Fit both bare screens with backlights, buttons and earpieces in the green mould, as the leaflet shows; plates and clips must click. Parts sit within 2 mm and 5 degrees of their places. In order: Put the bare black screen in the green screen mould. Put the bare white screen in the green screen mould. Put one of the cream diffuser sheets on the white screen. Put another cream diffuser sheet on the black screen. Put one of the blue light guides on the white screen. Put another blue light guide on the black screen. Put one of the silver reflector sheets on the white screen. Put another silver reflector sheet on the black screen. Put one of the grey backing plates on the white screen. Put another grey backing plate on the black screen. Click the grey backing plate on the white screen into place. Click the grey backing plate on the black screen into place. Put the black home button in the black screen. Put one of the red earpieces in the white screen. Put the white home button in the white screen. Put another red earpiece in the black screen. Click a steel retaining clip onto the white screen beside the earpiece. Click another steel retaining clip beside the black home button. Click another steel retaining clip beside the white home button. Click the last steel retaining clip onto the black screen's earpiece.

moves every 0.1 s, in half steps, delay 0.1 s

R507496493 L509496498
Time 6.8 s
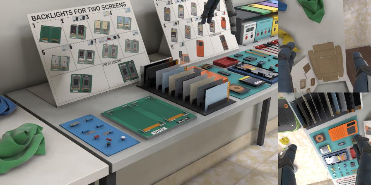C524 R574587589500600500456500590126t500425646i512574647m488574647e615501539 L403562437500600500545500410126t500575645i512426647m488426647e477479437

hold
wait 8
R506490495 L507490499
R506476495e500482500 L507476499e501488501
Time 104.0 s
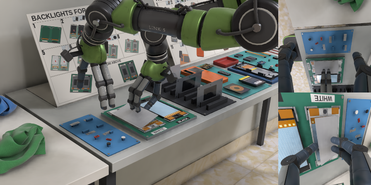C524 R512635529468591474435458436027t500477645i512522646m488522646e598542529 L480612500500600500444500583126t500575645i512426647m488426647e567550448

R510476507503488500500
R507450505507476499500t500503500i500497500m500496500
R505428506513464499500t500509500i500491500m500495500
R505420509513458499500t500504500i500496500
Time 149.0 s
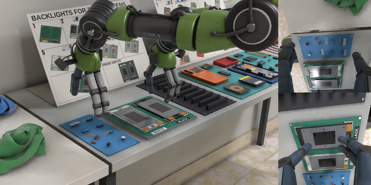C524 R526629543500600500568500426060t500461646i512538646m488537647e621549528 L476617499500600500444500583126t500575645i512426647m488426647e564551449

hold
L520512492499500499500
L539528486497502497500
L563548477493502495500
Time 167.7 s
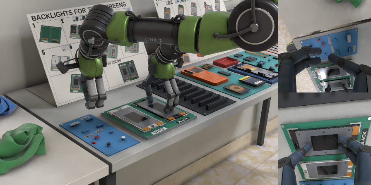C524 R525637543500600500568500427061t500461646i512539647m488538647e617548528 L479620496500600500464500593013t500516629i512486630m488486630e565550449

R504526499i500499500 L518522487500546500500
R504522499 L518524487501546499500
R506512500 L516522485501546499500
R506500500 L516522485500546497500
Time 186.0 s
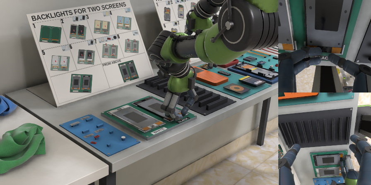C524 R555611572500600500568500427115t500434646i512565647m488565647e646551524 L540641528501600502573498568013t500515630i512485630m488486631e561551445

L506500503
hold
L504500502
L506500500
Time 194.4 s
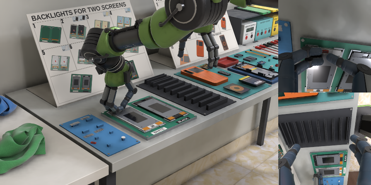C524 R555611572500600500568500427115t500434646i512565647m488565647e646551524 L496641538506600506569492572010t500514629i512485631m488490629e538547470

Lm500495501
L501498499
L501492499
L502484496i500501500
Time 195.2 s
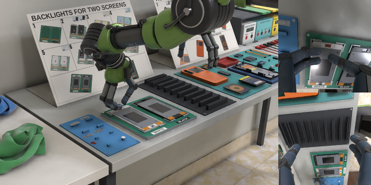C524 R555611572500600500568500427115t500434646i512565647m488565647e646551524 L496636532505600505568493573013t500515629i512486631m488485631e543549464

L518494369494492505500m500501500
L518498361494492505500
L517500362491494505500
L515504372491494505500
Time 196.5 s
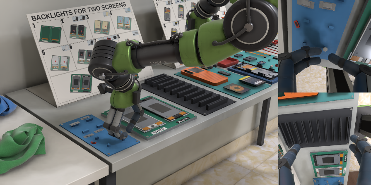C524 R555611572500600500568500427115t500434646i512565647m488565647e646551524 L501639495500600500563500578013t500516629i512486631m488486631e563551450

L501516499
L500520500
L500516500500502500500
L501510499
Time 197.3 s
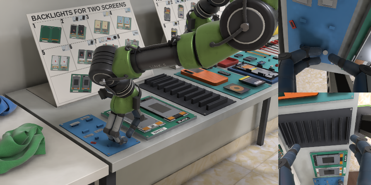C524 R555611572500600500568500427115t500434646i512565647m488565647e646551524 L501643495500600499563501577013t500516629i512486631m488486631e562551450

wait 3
L500498500
hold
hold
Lt500495500i500505500m500505500
hold
Lt500495500i500505500m500505500
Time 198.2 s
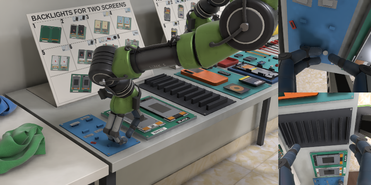C524 R555611572500600500568500427115t500434646i512565647m488565647e646551524 L500643495500600499563501577009t500513629i512488631m488488631e561551451

Lt500495500i500505500m500505500
Lt500495500i500505500m500505500
Lt500499499i500501499m500501499
Lt500499498i500502498m500500499
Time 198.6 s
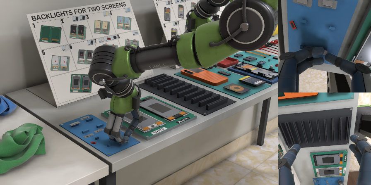C524 R555611572500600500568500427115t500434646i512565647m488565647e646551524 L500643495500600500563501577000t500509630i512491632m488494631e561551451

hold
L501496499t500497499i500504498m500502499
L501488499i500503499
L506474503
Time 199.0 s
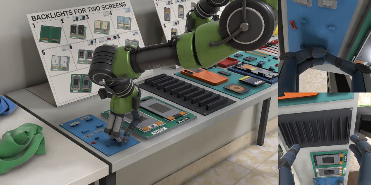C524 R555611572500600500568500427115t500434646i512565647m488565647e646551524 L500643495500600499563501577000t500508629i512492630m488494630e562551451

L514458509501502499500
L534454525503506497500
L562466546504512496500
L581484564506516495500
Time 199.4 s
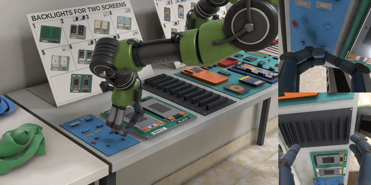C524 R555611572500600500568500427115t500434646i512565647m488565647e646551524 L503636498500600500565499576000t500508629i512492631m488495629e565551448

L591498572506518495500
L580508563506516495500
L559522543506512495500
L534526523
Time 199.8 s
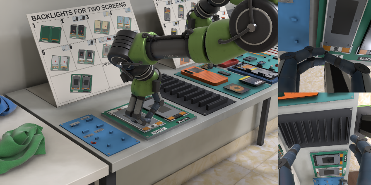C524 R555611572500600500568500427115t500434646i512565647m488565647e646551524 L517636509503600503572496569000t500508629i512492631m488495629e566550445

hold
L506506503
hold
hold
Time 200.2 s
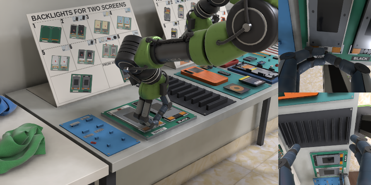C524 R555611572500600500568500427115t500434646i512565647m488565647e646551524 L520639511505600504573494568000t500508629i512492631m488495629e565550446

hold
L501504499
L500510497t500499499m500499500
L500512497i500502499
L501510499m500499501
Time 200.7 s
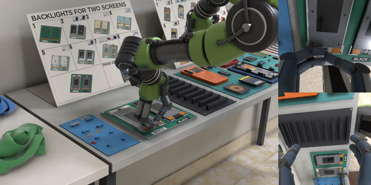C524 R555611572500600500568500427115t500434646i512565647m488565647e646551524 L520641511505600504573494568000t500508629i512492631m488495629e565550446

L500506500
Lt500499500
hold
Lt500499500
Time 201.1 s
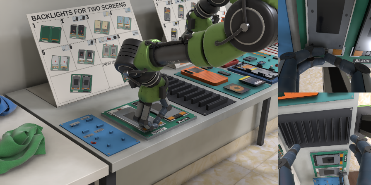C524 R555611572500600500568500427115t500434646i512565647m488565647e646551524 L520641511505600504573493568000t500508629i512492631m488494630e564551446

Lt500502500i500499500m500498500
Lt500505500i500496500m500494500
Lt500507500i500494500m500492500
hold
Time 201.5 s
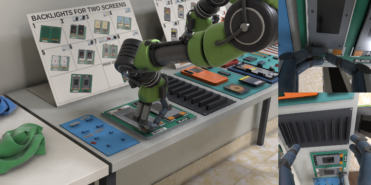C524 R555611572500600500568500427115t500434646i512565647m488565647e646551524 L520641511505600504573494568007t500512629i512489631m488489630e564551446

hold
hold
L501492499i500499500
L500484497500502500500t500501500i500498500m500498500
L489474491501510499500
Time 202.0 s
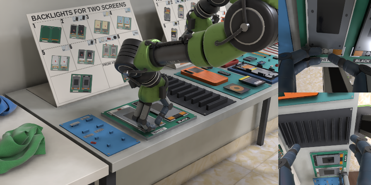C524 R555611572500600500568500427115t500434646i512565647m488565647e646551524 L520641511505600504573494568013t500515629i512486631m488486630e565550446

L474468483501520499500t500501500m500499500
L456476476501532499500
L443488471500540500500
L438500468500546500500
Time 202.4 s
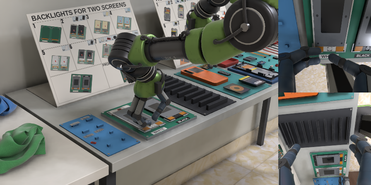C524 R555611572500600500568500427115t500434646i512565647m488565647e646551524 L515637509506600505581492558015t500516629i512484631m488484630e562551449

L435502468499546499500
L435502468499546499500
L435502465499546499500
L435504465500546500500
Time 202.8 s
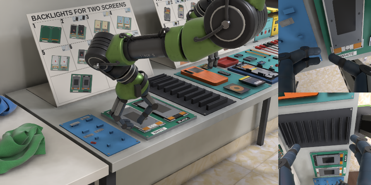C524 R555611572500600500568500427115t500434646i512565647m488565647e646551524 L504637503508600503594492534015t500516630i512484631m488484630e551551456

L435504465500546500500
L436502466499546501500
L436502466497548500500
L436502466497548500500
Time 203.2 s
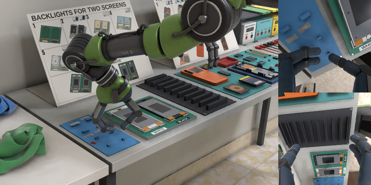C524 R555611572500600500568500427115t500434646i512565647m488565647e646551524 L493638497508600501599492508015t500516630i512484631m488484630e540549461

L438504468499546499500
L443506471500540500500
L454506477500534500500
L471504483
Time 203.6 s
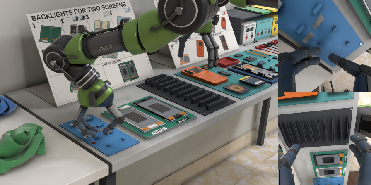C524 R555611572500600500568500427115t500434646i512565647m488565647e646551524 L482639492509600499598491482015t500516630i512484631m488484630e529546465

L488502492499510501500
hold
hold
hold
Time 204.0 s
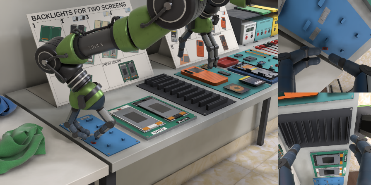C524 R555611572500600500568500427115t500434646i512565647m488565647e646551524 L479640491508600498596491475015t500516630i512484631m488484630e528545465

L504512499500492500500
L504522496500486500500
L504526496500486500500
L503520497
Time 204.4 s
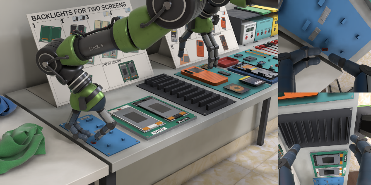C524 R555611572500600500568500427115t500434646i512565647m488565647e646551524 L479642490509600498598491480015t500516630i512484631m488484630e526545466

L501512499
L503506500
hold
hold
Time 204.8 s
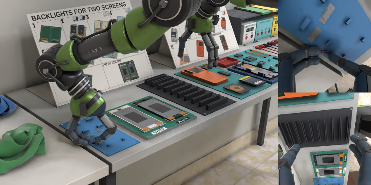C524 R555611572500600500568500427115t500434646i512565647m488565647e646551524 L479644490508600498598491482015t500516630i512485630m488484630e525544466

Lt500496500i500504500m500504500
Lt500495500m500505500
Lt500495500i500504501m500505500
Lt500495500i500504501m500505500
L501500499t500495500i500504500m500505500
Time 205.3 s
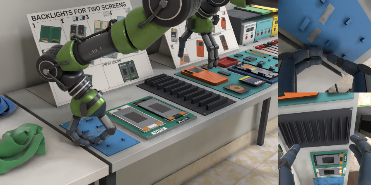C524 R555611572500600500568500427115t500434646i512565647m488565647e646551524 L480644490508600498598491482006t500511629i512489630m488489630e525544466

Lt500495500i500499500m500505500
Lt500499499i500501499m500500499
Lt500498498i500503498m500500499
Lt500498498i500505498m500500499
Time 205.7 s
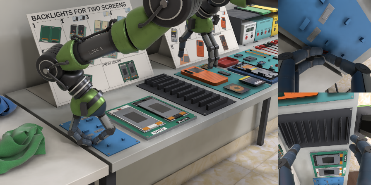C524 R555611572500600500568500427115t500434646i512565647m488565647e646551524 L480644490508600498598491482002t500509630i512488631m488493630e525544466

L501494499
L504486502
L511472515500494500500
L521462535500486500500
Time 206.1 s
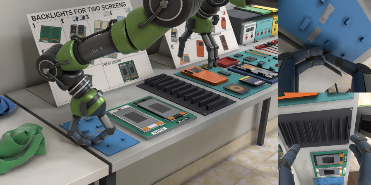C524 R555611572500600500568500427115t500434646i512565647m488565647e646551524 L480643490508600498598491482002t500510629i512488631m488493629e527545465

L537466564500472500500
L552478588500462500500
L559488606500456500500
L562492611500454500500
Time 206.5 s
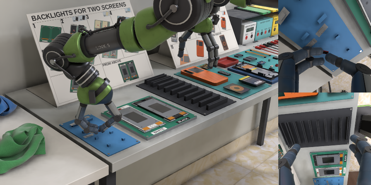C524 R555611572500600500568500427115t500434646i512565647m488565647e646551524 L486638501508600499600492498002t500510629i512488631m488493629e533547466

L563494613501452499500
L565494612503452500500
L565494612503452500500
L565492612503452500500
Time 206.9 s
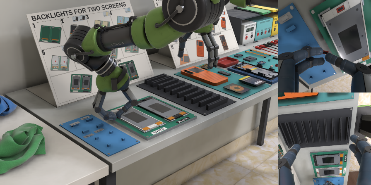C524 R555611572500600500568500427115t500434646i512565647m488565647e646551524 L496638521508600501596492525002t500510629i512488631m488493629e538548468

L563494613503452500500
L562494611503452500500
L562494611503452500500
L558496604503456500500
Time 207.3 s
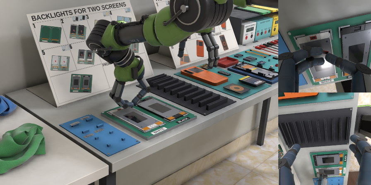C524 R555611572500600500568500427115t500434646i512565647m488565647e646551524 L507637540507600503586492551002t500510629i512488631m488493629e541548471

L548506584503464500500
L533516557503474500500
L517516530
hold
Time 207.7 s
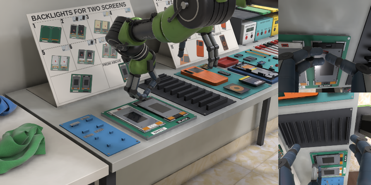C524 R555611572500600500568500427115t500434646i512565647m488565647e646551524 L514638554506600505574492567002t500510629i512488631m488493629e542547475

hold
hold
hold
hold
L500502500500492500500
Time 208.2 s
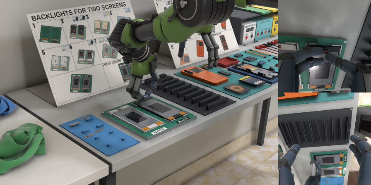C524 R555611572500600500568500427115t500434646i512565647m488565647e646551524 L515639555506600506573491568002t500510629i512488631m488493629e542547475

L500506500500482500500
L500508500500476500500
L500508500500476500500
L500508500501482501500
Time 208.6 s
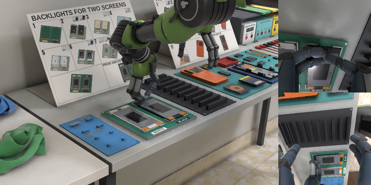C524 R555611572500600500568500427115t500434646i512565647m488565647e646551524 L515640555506600506566492574002t500510629i512488631m488493629e543547474

L501506501
hold
L500502500
hold
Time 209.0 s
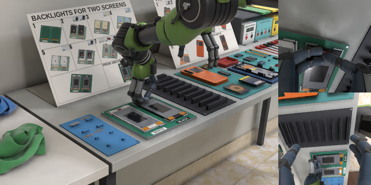C524 R555611572500600500568500427115t500434646i512565647m488565647e646551524 L514641555505600507562492578002t500510629i512488631m488493629e544548473

Lt500498499i500504498
L501500499t500499500i500501500
Lt500501500i500499500m500499500
Lt500502500i500497500m500497500
